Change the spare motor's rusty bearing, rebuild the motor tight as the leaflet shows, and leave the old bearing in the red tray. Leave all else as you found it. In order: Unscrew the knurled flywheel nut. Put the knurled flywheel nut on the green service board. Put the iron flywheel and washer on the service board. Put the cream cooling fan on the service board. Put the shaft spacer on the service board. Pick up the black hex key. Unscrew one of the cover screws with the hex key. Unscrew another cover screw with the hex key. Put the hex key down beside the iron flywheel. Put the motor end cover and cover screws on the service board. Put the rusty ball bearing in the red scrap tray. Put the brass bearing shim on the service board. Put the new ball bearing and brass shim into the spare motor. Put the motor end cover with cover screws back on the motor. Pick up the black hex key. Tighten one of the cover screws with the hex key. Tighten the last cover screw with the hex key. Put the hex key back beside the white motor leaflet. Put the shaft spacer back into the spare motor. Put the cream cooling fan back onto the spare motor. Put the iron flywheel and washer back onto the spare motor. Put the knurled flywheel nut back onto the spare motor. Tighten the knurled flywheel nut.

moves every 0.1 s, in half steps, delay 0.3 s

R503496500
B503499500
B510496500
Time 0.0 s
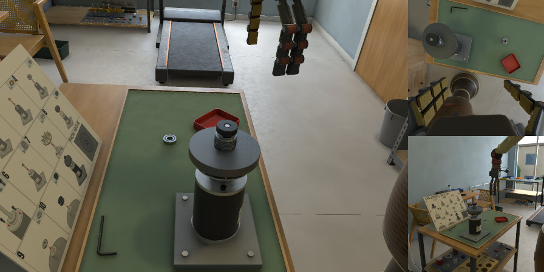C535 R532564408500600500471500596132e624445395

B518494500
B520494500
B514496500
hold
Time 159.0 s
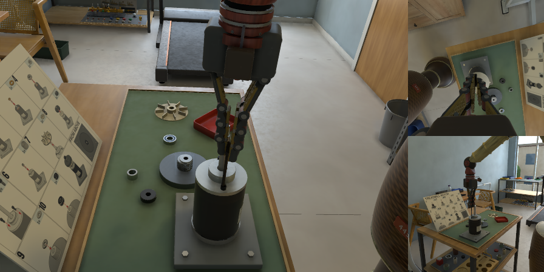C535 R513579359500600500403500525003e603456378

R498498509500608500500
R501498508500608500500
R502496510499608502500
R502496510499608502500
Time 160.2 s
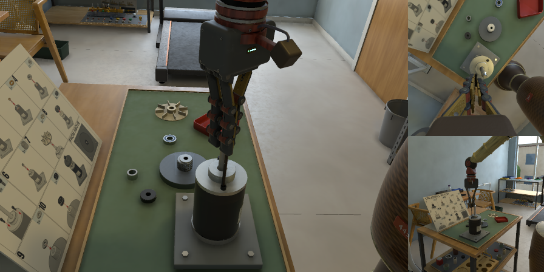C535 R512579362500600500572500569003e602456379

R502496494500390500500
R504498495500388503500
R505498494500388503500
R507498495502388501500
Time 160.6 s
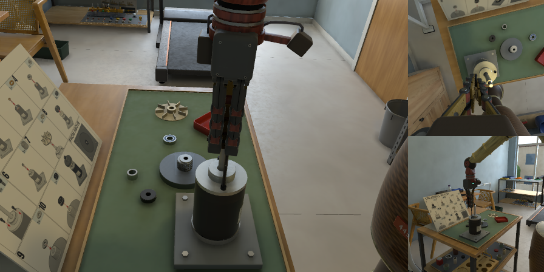C535 R512579361500600500502500600003e601457378

R507498495501388498500
R508498496500388500500
R508498499500390500500
R510498500499390502500
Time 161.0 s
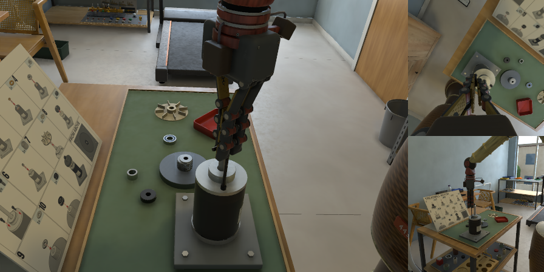C535 R512579359499600500436500577003e602456378

R510498503500388500500
R509498505500388500500
R509498505500398500500
R505500504
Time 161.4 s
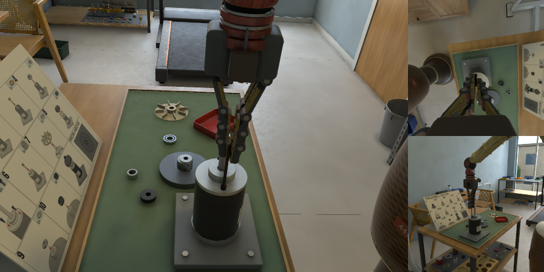C535 R514579359500600500400500505003e603456378

R502502501500494500500
R502502501500512500500
hold
hold
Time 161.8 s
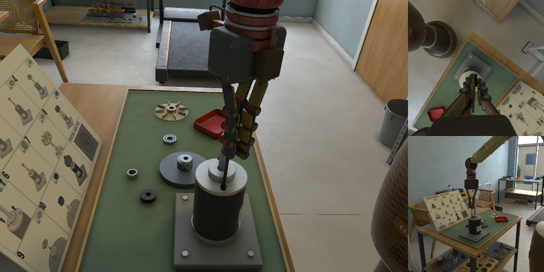C535 R515580359500600500424500435003e604455378

R503500503500490500500
R503498503500482500500
R502492501500500500500
R500486500500532500500
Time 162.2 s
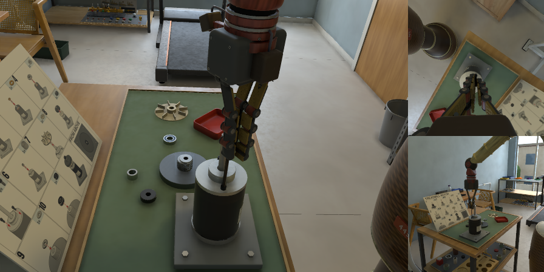C535 R515580359500600500421500439003e603456378

R498486499500572500500
R496492499500604500500
R493496499500618500500
R492498501499620502500
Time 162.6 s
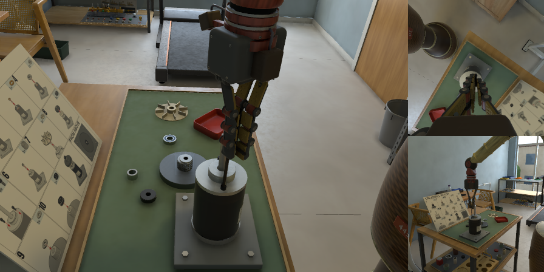C535 R515580359500600500422500438003e604455378

R492498504499620502500
R495496506497622500500
R497496507498622499500
R498496509498622499500
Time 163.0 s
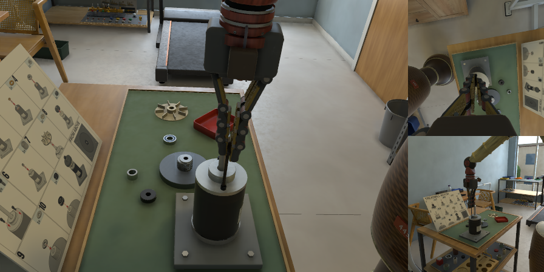C535 R513579359500600500402500519003e603456378

R497498510500622500500
R500496510500622500500
R502498510500620500500
R504496511499620502500
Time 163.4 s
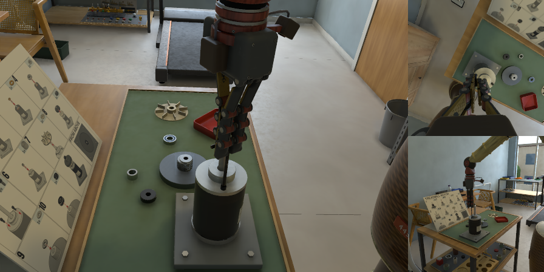C535 R512579360500600500444500583003e602456378

R507496511499622502500
R508498509500612500500
R505504504500556500500
R500510500500498500500
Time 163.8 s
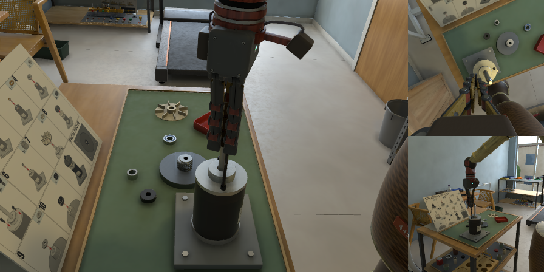C535 R512579361500600500529500596003e602456379

R500508500500482500500
hold
hold
R502496501
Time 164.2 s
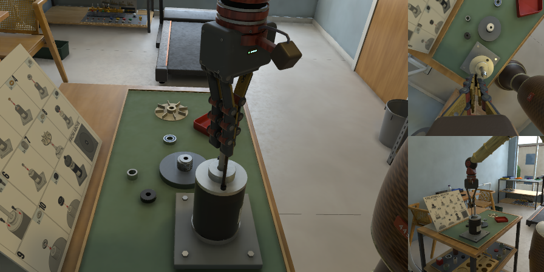C535 R512579362500600500575500566003e602456379

R502488501500494500500
R502486501500470500500
R501490498500444500500
R503494497500432500500
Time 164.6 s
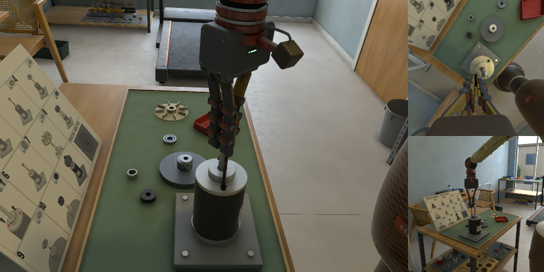C535 R512579362500600500573500568003e601456379

R500496497500434500500
R498502499500458500500
R500506500
hold
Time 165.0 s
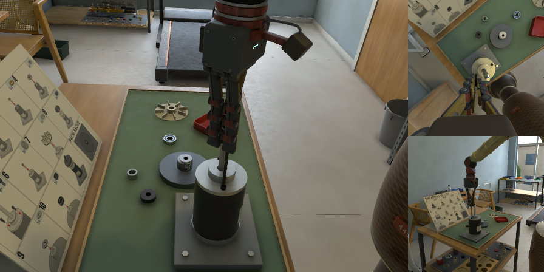C535 R512578362500600500546500589003e602456379

hold
hold
hold
hold
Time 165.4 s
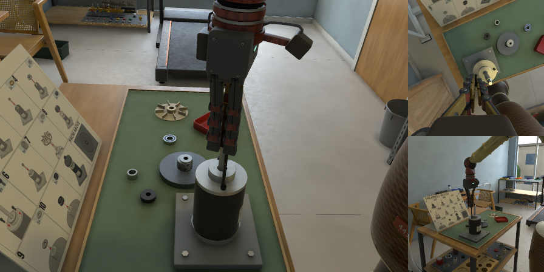C535 R511579361500600500529500596003e601456379

R503496503500506500500
R505496504500536500500
R505496507499570502500
R505496507499588502500
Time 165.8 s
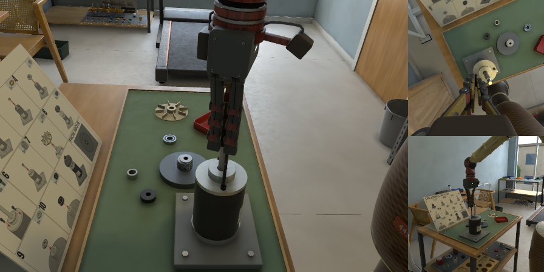C535 R512579361500600500529500596003e601456379

R505496507500578500500
R503500503500508500500
R500502497500432500500
R498502493500396500500
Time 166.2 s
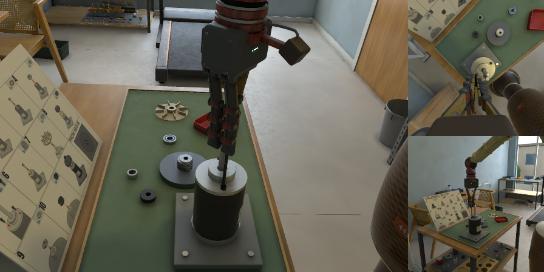C535 R512579362499600500566500575003e602456379

R498500493500390500500
R501500493500388500500
R502498494502388501500
R504498495502388501500
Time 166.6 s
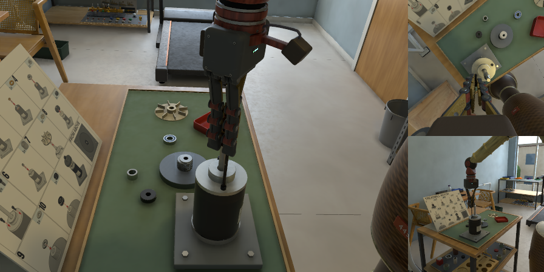C535 R512579362500600500551500586003e601456379

R504498495500388500500
R507498495500388500500
R508500496500388500500
R510500498500388500500
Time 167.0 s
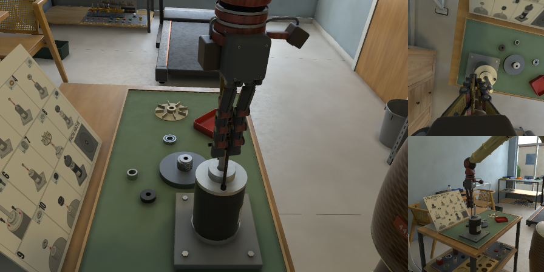C535 R512579360500600500462500593003e601457378

R508500499500388500500
R510500500500388500500
R510500503500388500500
R510502503499388502500
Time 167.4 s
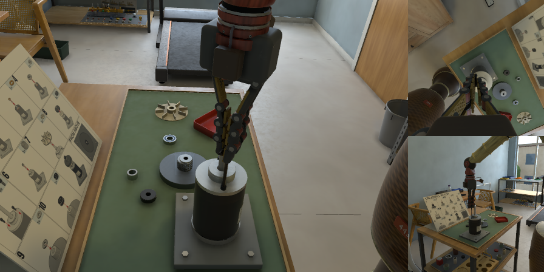C535 R513579359500600500406500535003e602456378

R509502505499398502500
R505504504500446500500
R502506501500496500500
R502506501500512500500
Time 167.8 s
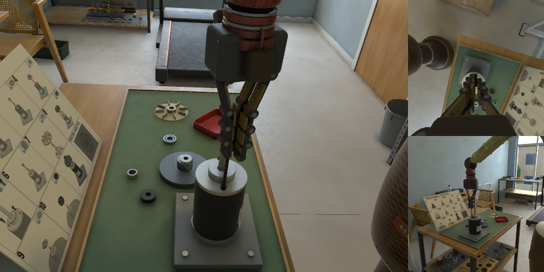C535 R514579359500600500407500464003e603456378

hold
hold
R502500501
R502494501500510500500
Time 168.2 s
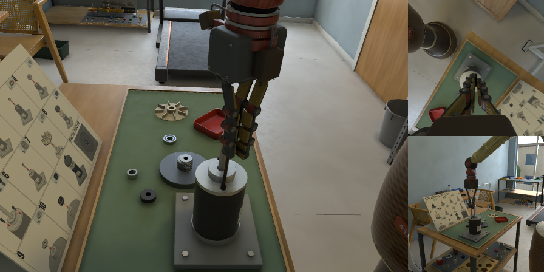C535 R515579359500600500422500438003e603456378

R500492500500546500500
R496492499499586502500
R496494499499604502500
R494496501498608499500
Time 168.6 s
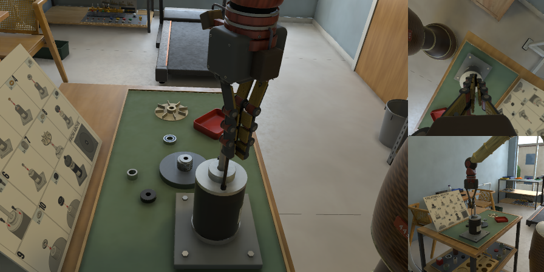C535 R515579359500600500420500440003e603456378

R493496502498608499500
R493498505500608500500
R495498506500608500500
R498496506499608502500
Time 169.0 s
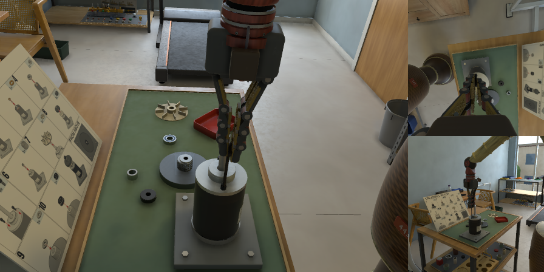C535 R513579359500600500401500515003e603456378

R498496509499608502500
R500498510500608500500
R500498510498608499500
R501498508498608499500
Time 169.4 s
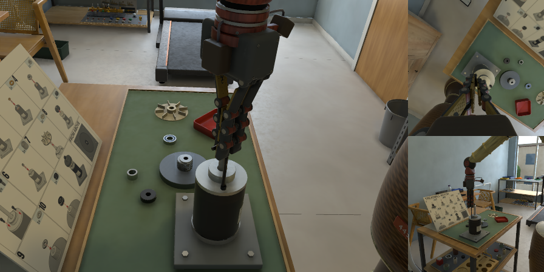C535 R512579359500600500434500575003e602456378

R502496510500608500500
R505496509500608500500
R507496508499608502500
R507498508499594502500
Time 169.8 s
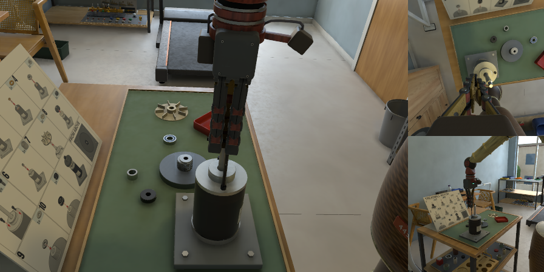C535 R512579361500600500518500598003e601456379

R503498503500518500500
R498500496500436500500
R495500493500396500500
R498500493500390500500
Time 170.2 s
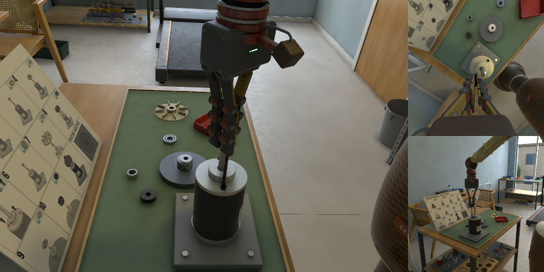C535 R512579363499600500576500565003e602456379

R499498494502388501500
R502498494500388503500
R504498495500388503500
R505498494500388500500
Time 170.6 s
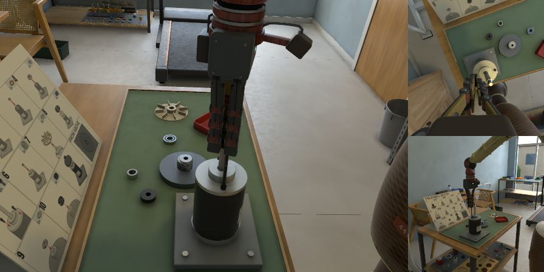C535 R512579361500600500523500597003e601457379

R507498495500388500500
R507498495502388501500
R510498498502388501500
R508500499500388500500
